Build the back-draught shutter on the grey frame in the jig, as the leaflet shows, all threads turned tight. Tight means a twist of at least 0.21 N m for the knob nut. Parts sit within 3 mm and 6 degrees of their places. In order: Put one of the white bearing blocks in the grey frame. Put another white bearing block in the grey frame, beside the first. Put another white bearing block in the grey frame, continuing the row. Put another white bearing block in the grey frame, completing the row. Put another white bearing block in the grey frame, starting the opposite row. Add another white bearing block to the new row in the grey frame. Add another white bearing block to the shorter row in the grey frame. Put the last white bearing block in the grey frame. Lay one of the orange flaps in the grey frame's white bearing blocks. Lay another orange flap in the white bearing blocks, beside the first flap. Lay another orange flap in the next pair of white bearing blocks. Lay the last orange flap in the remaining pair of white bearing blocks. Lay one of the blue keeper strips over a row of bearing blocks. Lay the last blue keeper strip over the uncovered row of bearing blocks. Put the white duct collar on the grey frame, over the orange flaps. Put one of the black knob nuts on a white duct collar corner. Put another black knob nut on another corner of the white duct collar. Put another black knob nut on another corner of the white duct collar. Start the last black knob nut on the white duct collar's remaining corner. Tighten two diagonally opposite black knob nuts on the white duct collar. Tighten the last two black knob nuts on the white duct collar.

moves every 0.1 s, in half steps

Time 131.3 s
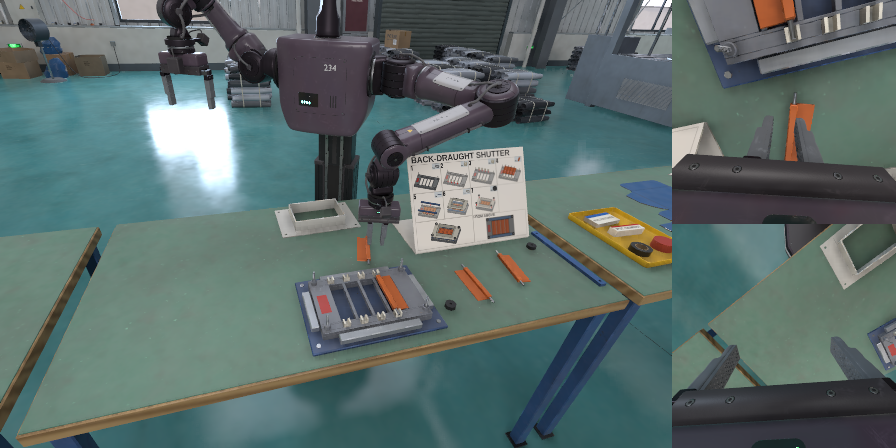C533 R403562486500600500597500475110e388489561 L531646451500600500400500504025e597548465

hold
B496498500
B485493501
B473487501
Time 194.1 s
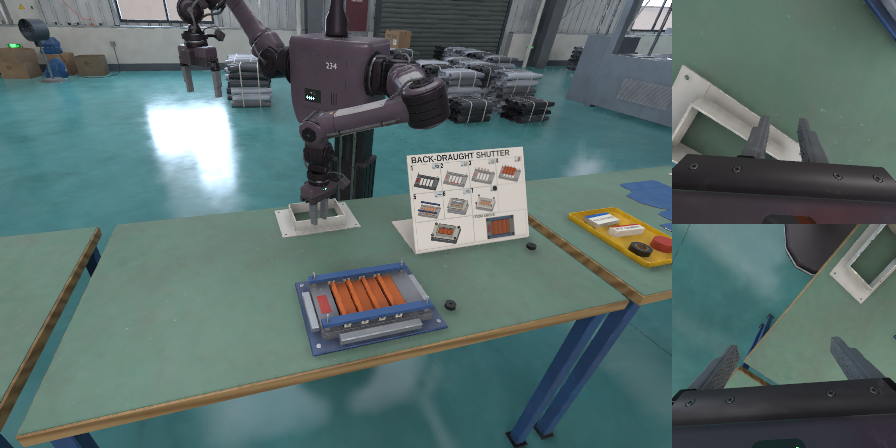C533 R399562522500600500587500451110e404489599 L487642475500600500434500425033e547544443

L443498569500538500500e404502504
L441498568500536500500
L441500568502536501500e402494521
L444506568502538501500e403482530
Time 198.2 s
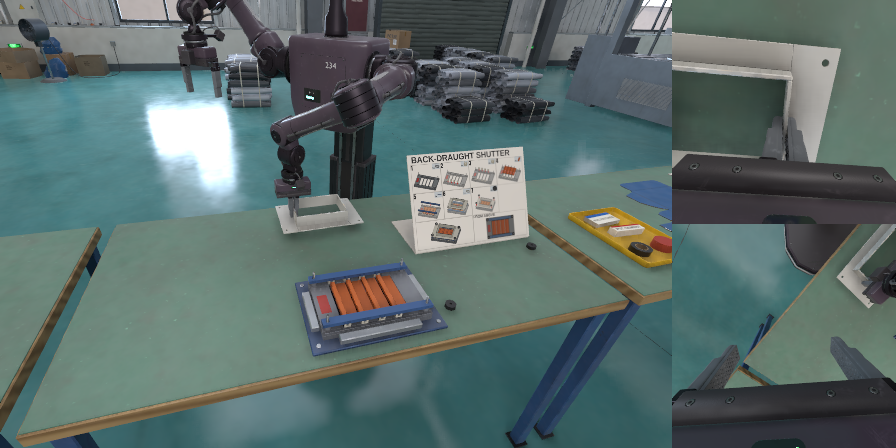C533 R399562522500600500587500451110e404489599 L467651494500600500404500471004e515546450

L535458417501502498500
L536464412
L536470409
L536474409
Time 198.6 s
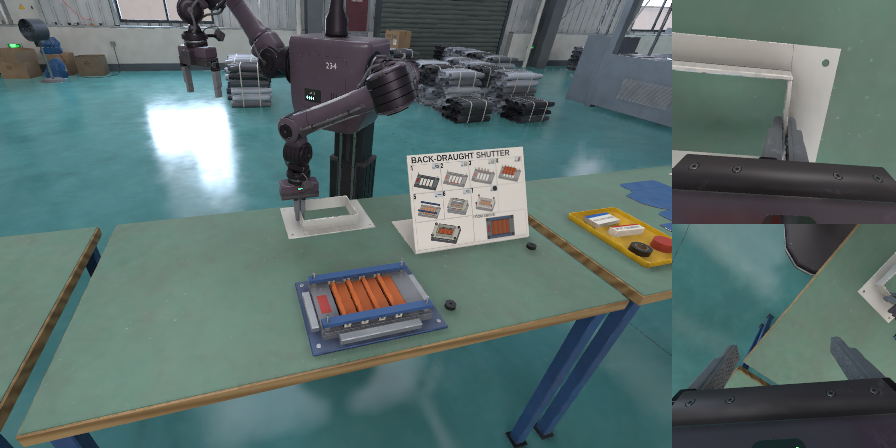C533 R399562522500600500587500451110e404489599 L475643475500600500404500472004e532537444

L536476409
L537480408e557476499
L538484406
L537486405
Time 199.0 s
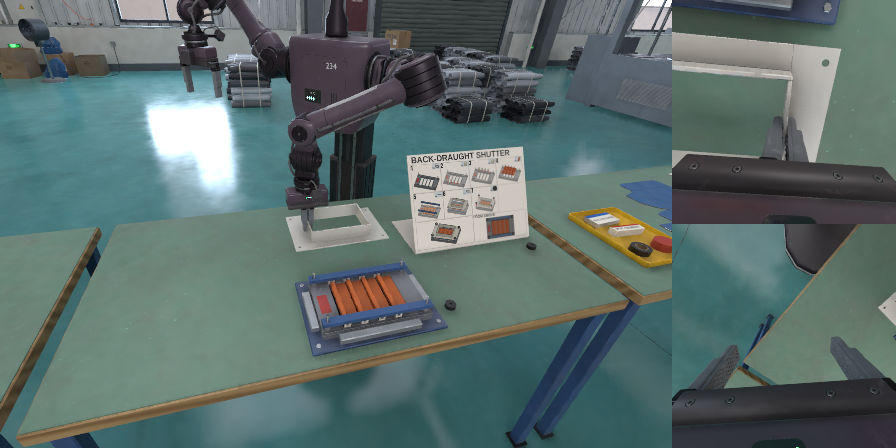C533 R399562522500600500587500451110e404489599 L482639454500600500404500472004e546533444

L536488407498502499500
L536490407
L537488408
L537488408e511494502
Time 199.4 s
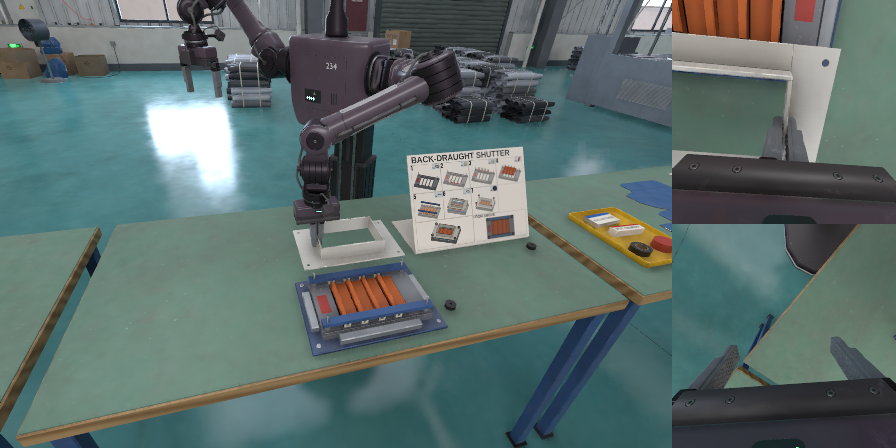C533 R399562522500600500587500451110e404489599 L490637433500600500404500473004e555532444

L536490407
L534488408e501510498
L536490409
L536500412
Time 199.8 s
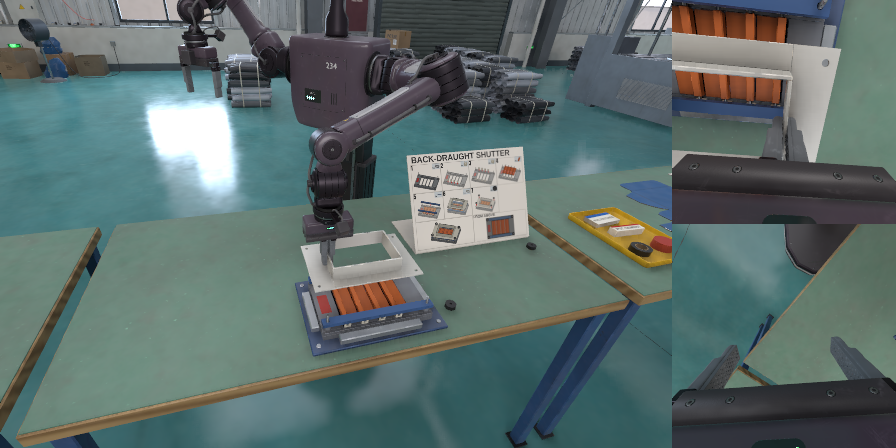C533 R399562522500600500587500451110e404489599 L498635412500600500404500473004e556533445

L530510420500502500500e477528493
L520520449e484534494
L510522479e483524496
L504512495
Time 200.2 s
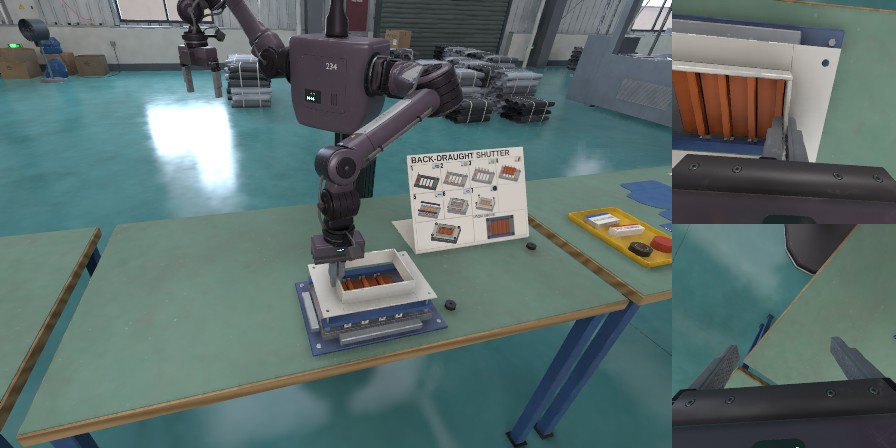C533 R399562522500600500587500451110e404489599 L502640399499600500403499474004e554538444

hold
hold
L502496504500500497500
L502498504
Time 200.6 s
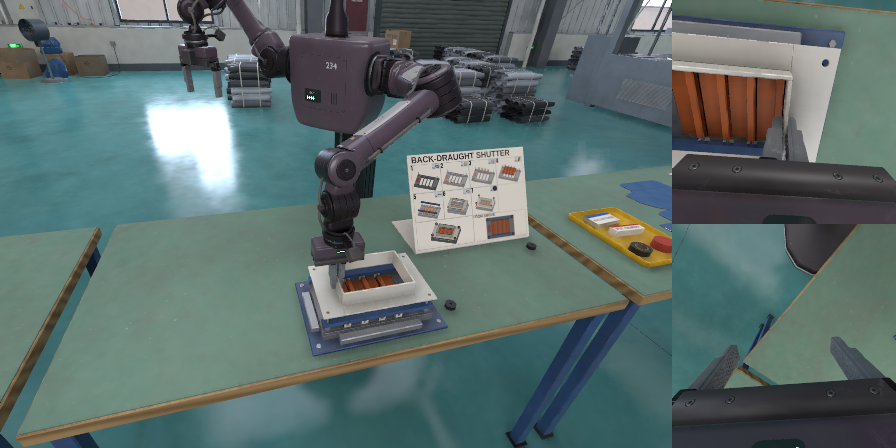C533 R399562522500600500587500451110e404489599 L502640399500600500403500474004e554538444

L500500506
L499504510
L501506508
L500506506500498497500
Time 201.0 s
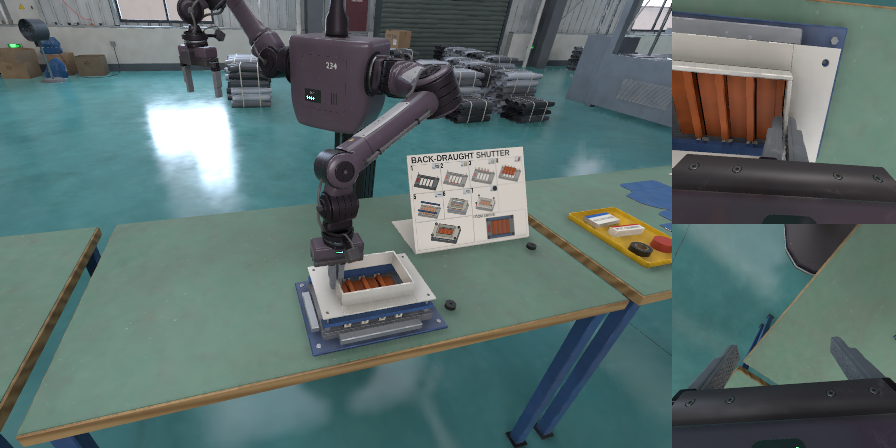C533 R399562522500600500587500451110e404489599 L502641400500600500403500474004e554539444

L502506504
L502504504501500498500
hold
hold
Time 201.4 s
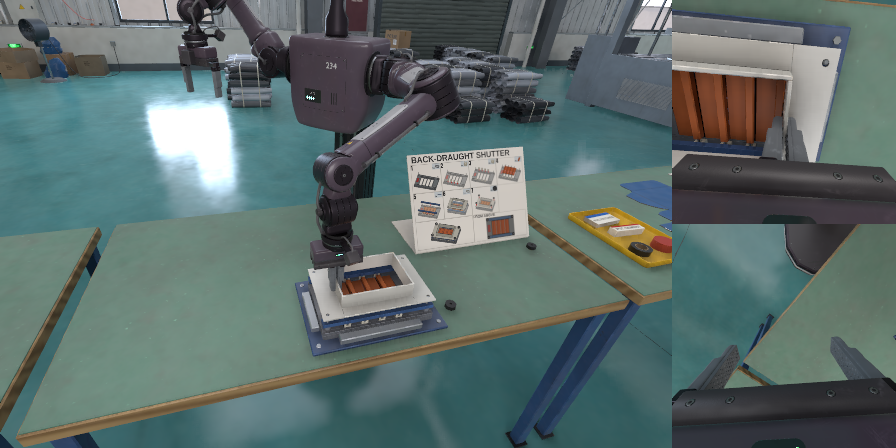C533 R399562522500600500587500451110e404489599 L502643400501600500404501474004e553539443

hold
L502504504
L502512504
L500514503
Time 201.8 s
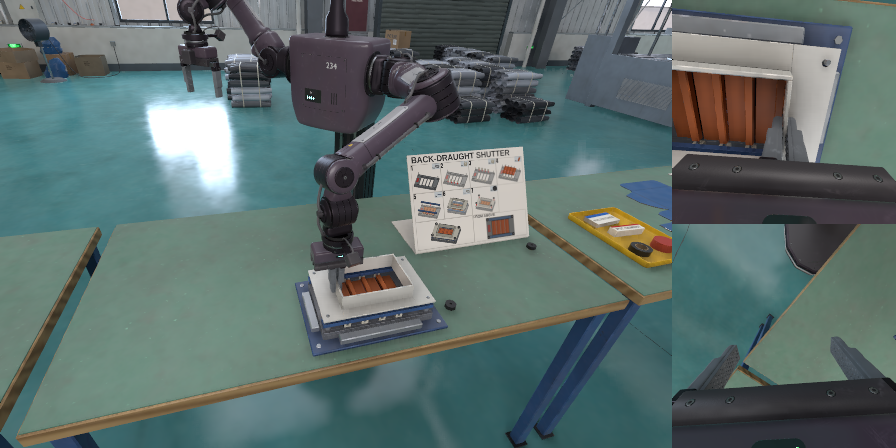C533 R399562522500600500587500451110e404489599 L502645400500600500404500473004e553540443

L500514503
L500508503
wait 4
L503498505
hold
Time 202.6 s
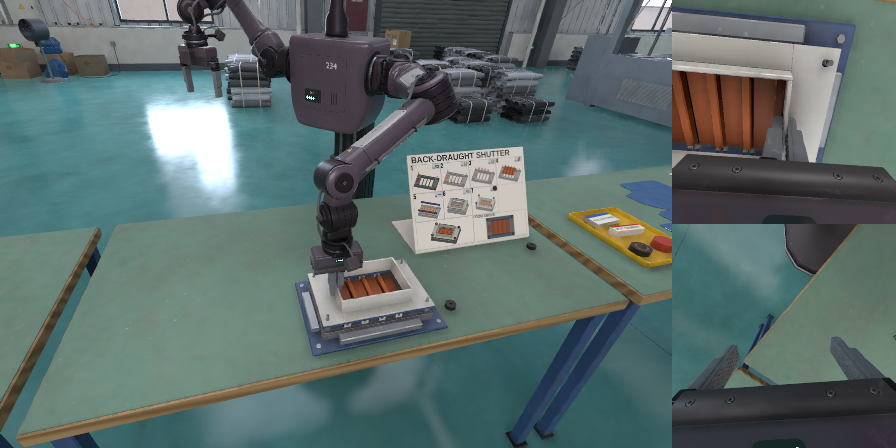C533 R399562522500600500587500451110e404489599 L502647400500600500404500474004e552542443

hold
L500498506500500500534
hold
hold
hold
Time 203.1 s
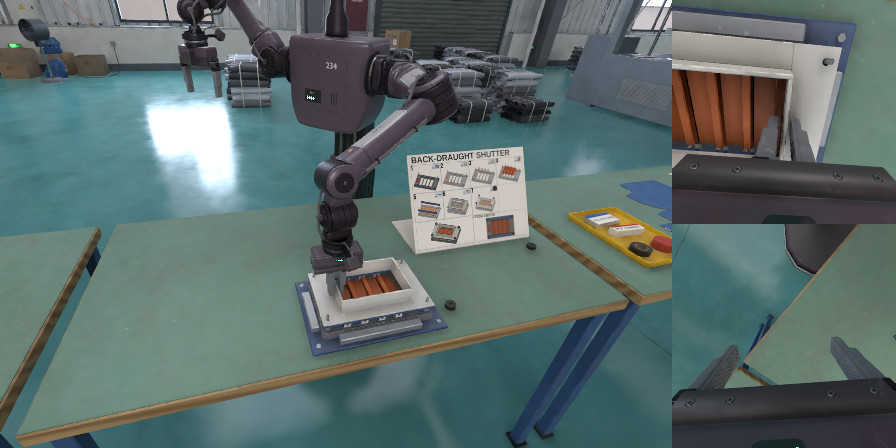C533 R399562522500600500587500451110e404489599 L502647401500600500404500474021e553542443

hold
L502500501
L502498501
L502484501
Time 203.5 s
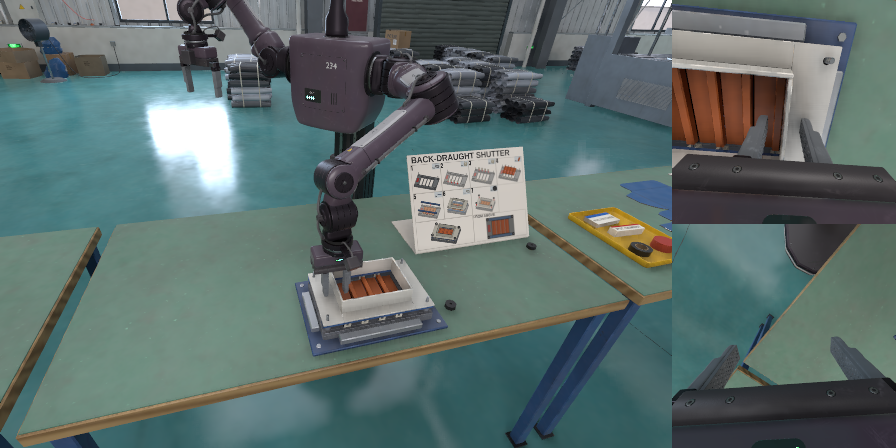C533 R399562522500600500587500451110e404489599 L502646401500600500404500474038e553542443

L502464501500498500500
L506440502500494500500
L517426504500490500500
L546440505500482500500
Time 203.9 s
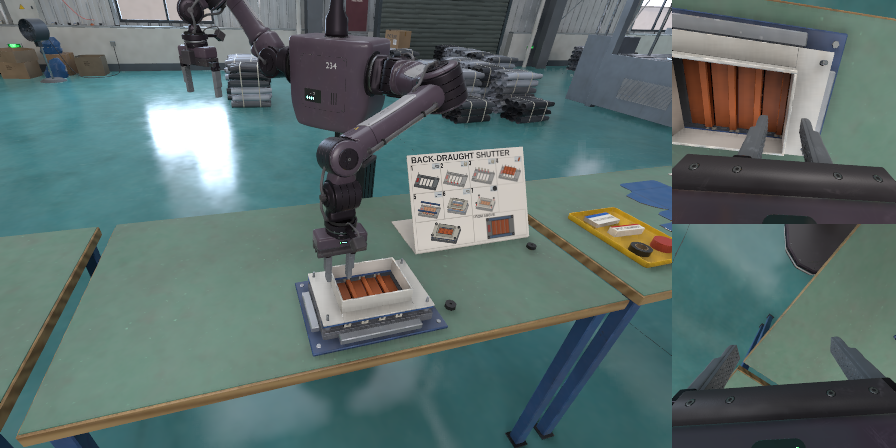C533 R399562522500600500587500451110e404489599 L505633401500600500405500468038e557536444

L577466506500476500500e559484514
L597488507500472500500e572494520
L604500508500470500500e574502524
L604506508500472500500
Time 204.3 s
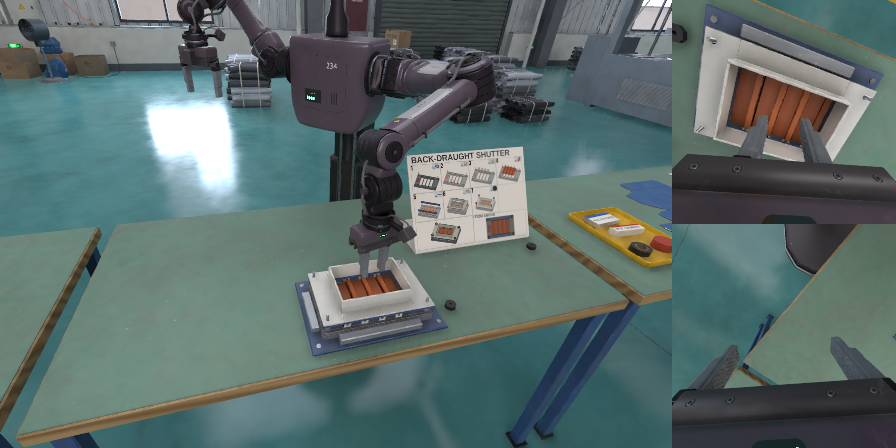C533 R399562522500600500587500451110e404489599 L526631402500600500415500448038e574534449

L601508508500472500500
L603510509501472498500
L603514509501470498500
L601520508500470500500
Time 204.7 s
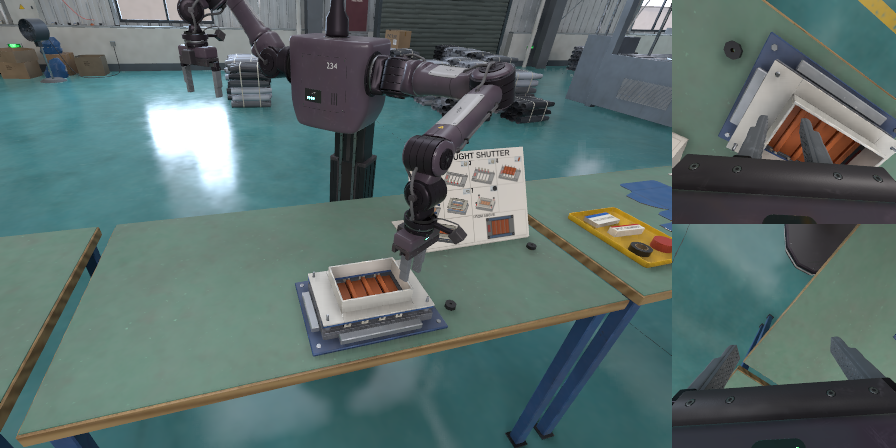C533 R399562522500600500587500451110e404489599 L549634403500600500428500430038e589538457

L600526507500472500500
L596532509500472500500
L588540508498472499500
L577554506498472499500
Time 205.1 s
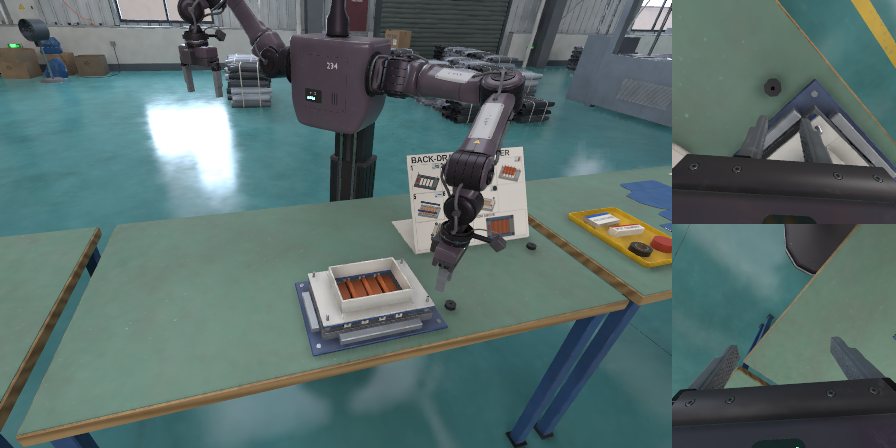C533 R399562522500600500587500451110e404489599 L569643404500600500445500416038e598542464

L561562505500474500500
Re500498494 L536554504500480500500e497520497
L513536503498488499500
L503518503498494499500
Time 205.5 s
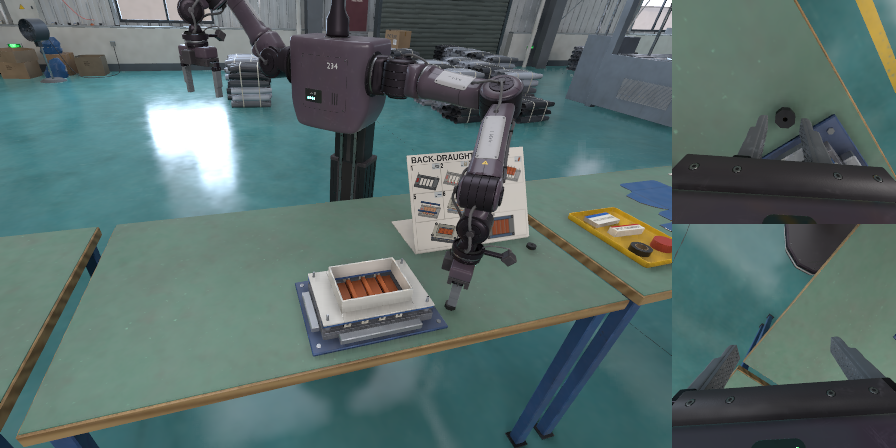C533 R399562522500600500587500451110e404489599 L576654405500600500457500410038e599546465

hold
hold
hold
hold
hold
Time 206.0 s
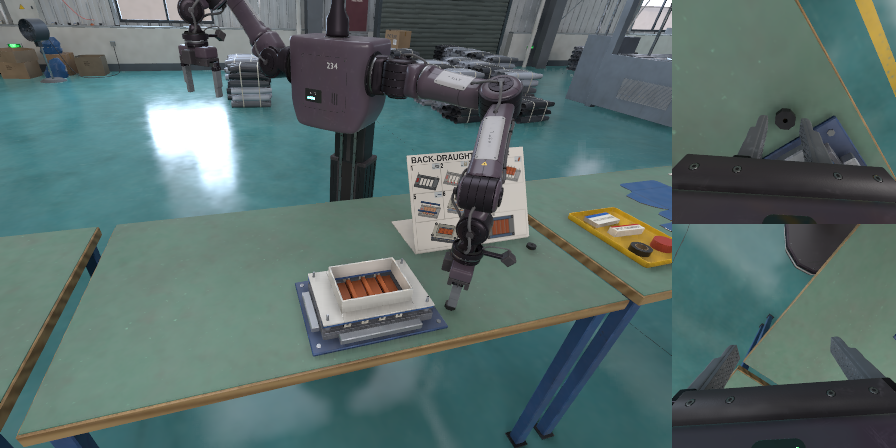C533 R399562522500600500587500451110e404489599 L577654405500600500457500410038e599546465

L499496502
L496496502
hold
hold
hold
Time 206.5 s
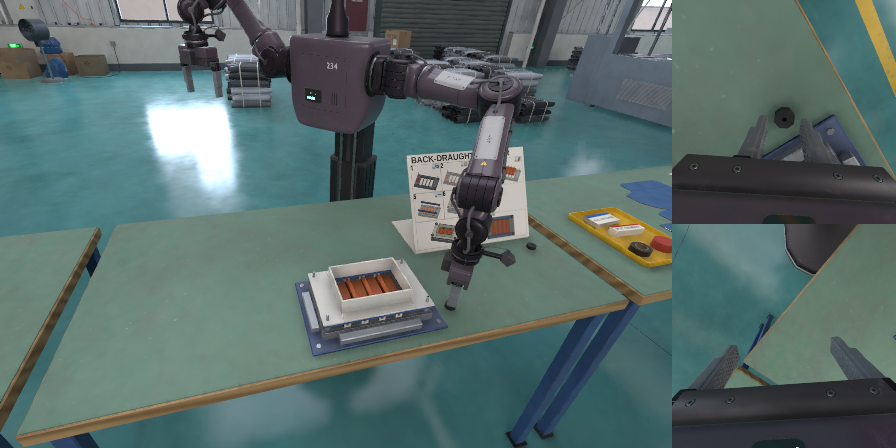C533 R399562522500600500587500451110e404489599 L576654405500600500457500410038e598546464

L497510503
L495524503
L497530503
L499526502499502502500
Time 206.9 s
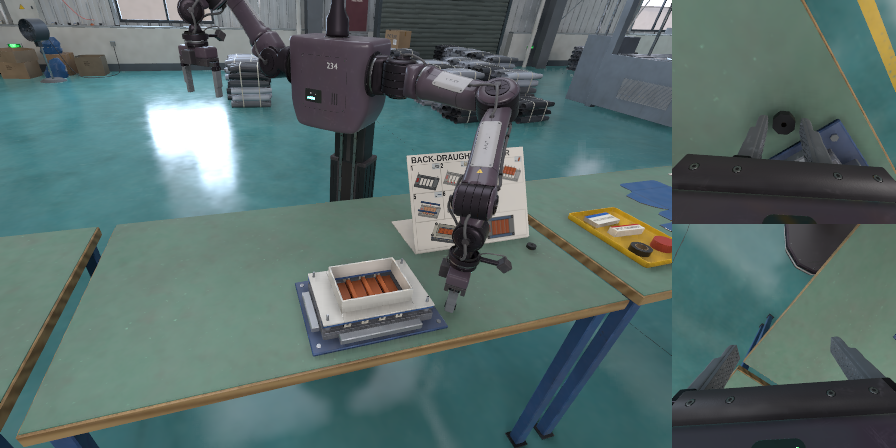C533 R399562522500600500587500451110e404489599 L576659405500600500457500410038e597547463

L499514502
L500504503500500500500
hold
hold
L499496502500500500462
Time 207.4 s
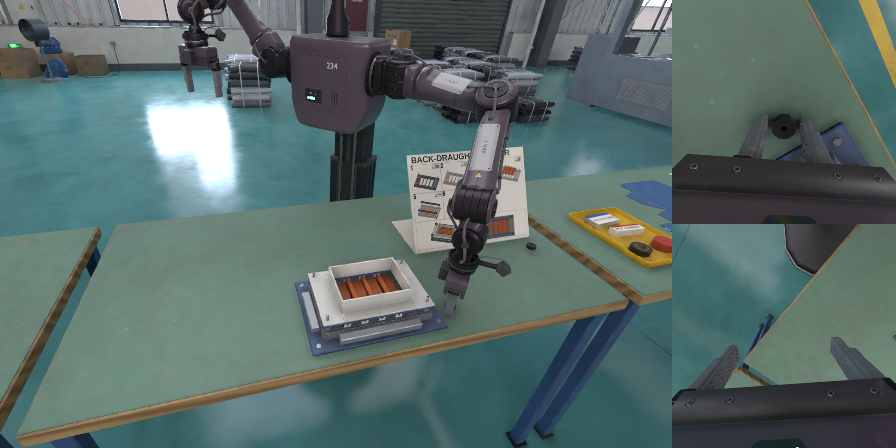C533 R399562522500600500587500451110e404489599 L576661405500600500456500410038e596548462

hold
hold
hold
hold
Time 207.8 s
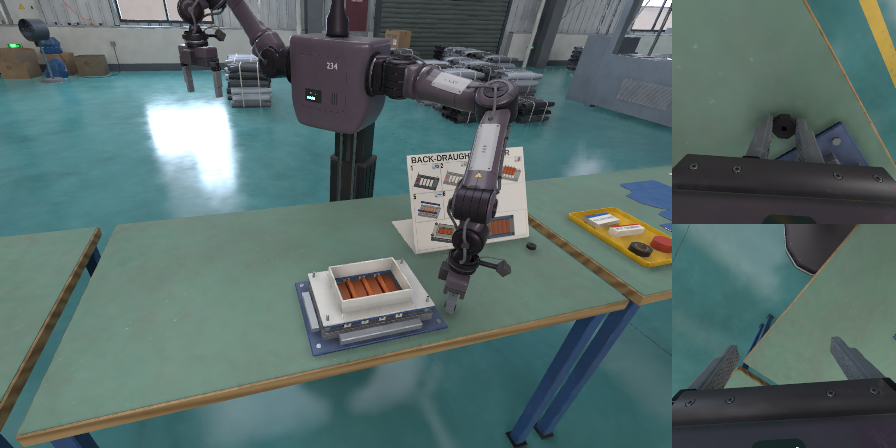C533 R399562522500600500587500451110e404489599 L575661404500600500456500410026e596548462

hold
L499494504
L499480504
L499462502
